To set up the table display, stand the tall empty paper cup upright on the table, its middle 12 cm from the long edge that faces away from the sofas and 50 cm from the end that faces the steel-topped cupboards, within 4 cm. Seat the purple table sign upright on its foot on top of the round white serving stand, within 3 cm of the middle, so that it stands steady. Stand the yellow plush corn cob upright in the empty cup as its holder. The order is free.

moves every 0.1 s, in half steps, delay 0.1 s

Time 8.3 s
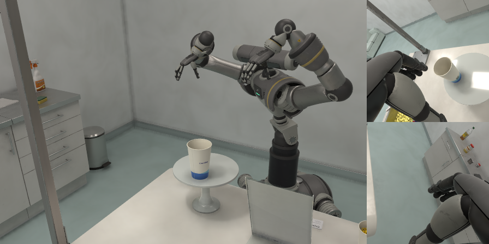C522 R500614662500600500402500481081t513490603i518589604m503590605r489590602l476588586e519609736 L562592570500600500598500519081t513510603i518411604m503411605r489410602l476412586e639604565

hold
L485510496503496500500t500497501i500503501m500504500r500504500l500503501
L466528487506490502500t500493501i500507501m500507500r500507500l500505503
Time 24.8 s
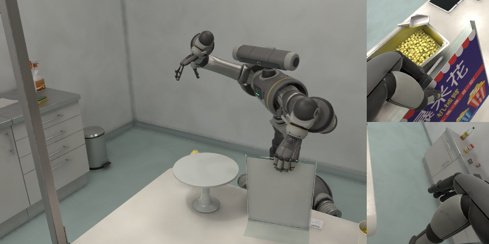C522 R500614662500600500402500481081t513490603i518589604m503590605r489590602l476588586e519609736 L568642496502596529563476574000t518466604i517453606m505457604r490462601l477461591e624630555

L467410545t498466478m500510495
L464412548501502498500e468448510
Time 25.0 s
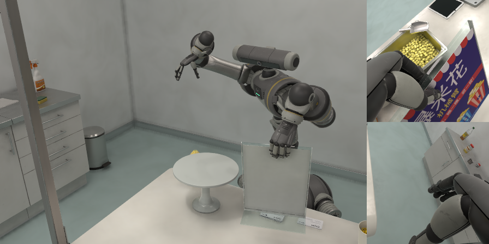C522 R500614662500600500402500481081t513490603i518589604m503590605r489590602l476588586e519609736 L564631501502596529563476574000t518466604i517453606m505457604r490462600l477461591e622625556

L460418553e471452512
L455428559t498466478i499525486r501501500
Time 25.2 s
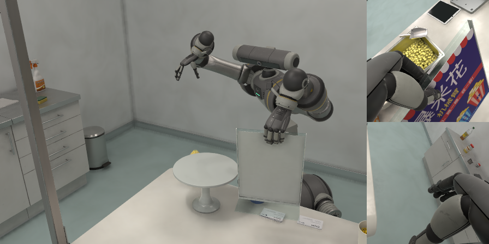C522 R500614662500600500402500481081t513490603i518589604m503590605r489590602l476588586e519609736 L560622506502596529564476573000t517466604i517453606m504457605r490462601l477461591e619619557

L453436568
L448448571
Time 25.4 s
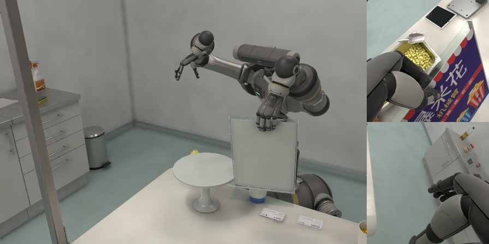C522 R500614662500600500402500481081t513490603i518589604m503590605r489590602l476588586e520608737 L555614513503596529564476573000t517466604i517453606m504457605r490462601l477461591e616613558

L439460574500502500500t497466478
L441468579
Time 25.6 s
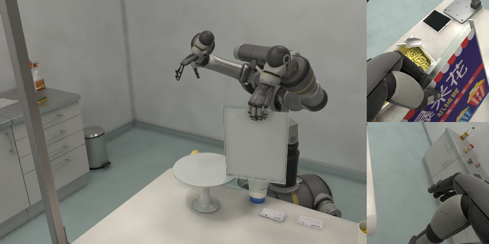C522 R500614662500600500402500481081t513490603i518589604m503590605r489590602l476588586e520608737 L549608520503596529564476573000t517466604i517453606m504457605r490462601l477461591e613610559

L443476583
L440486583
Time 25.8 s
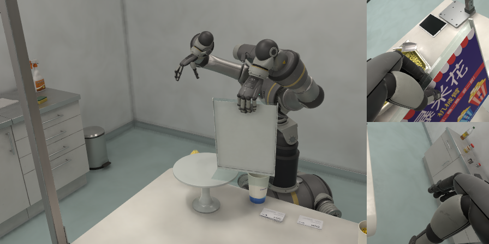C522 R500615662500600500402500481081t513490603i518589604m503590605r489590602l476588586e519609737 L543605529503596529564476573000t517466604i517453606m504457605r490461601l477461591e611607560

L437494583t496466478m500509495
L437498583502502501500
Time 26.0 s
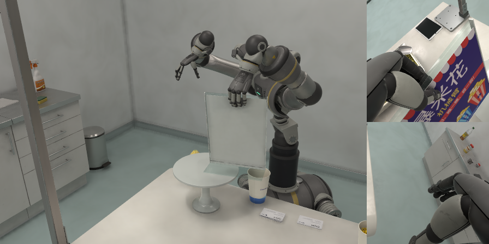C522 R500614662500600500402500481081t513490603i518589604m503590605r489590602l476588586e520608737 L536603538503596529564476573000t517466604i517453606m504457605r490461601l477461591e609605561

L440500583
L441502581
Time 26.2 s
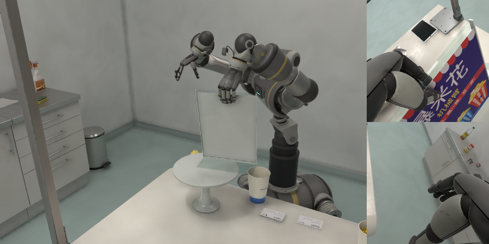C522 R500615662500600500402500481081t513490603i518589604m503590605r489590602l476588586e520609737 L529603548503596529565476572000t516466604i517453606m502458605r490461601l477461591e606603563

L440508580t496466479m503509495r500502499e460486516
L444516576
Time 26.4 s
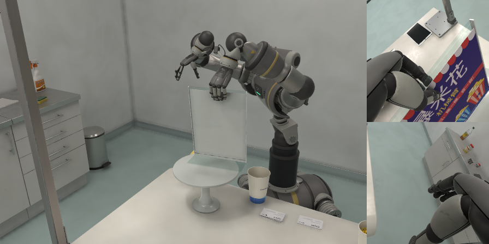C522 R500614662500600500402500481081t513490603i518589604m503590605r489590602l476588586e520608737 L522604557503596529565476572000t516466604i517453606m501458605r490461601l477461591e602600564

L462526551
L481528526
